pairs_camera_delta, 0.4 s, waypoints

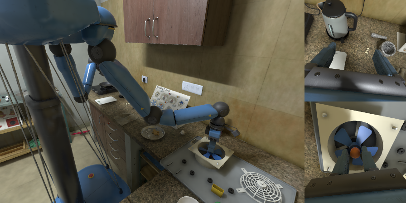R 314 243 750, -2 92 39, -49 33 -81, 34. L -379 -226 1333, 51 48 71, 67 30 -68, 94. Base. Camera 1326, 3 -92 -39

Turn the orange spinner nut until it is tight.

R: position x=+0 y=+1 z=+0 rotation rx=-0.1 ry=-0.1 rz=+0.1 grip=-9 | L: position x=+0 y=+0 z=+0 | base forward=+0 left=+0 turn_left=+0.0
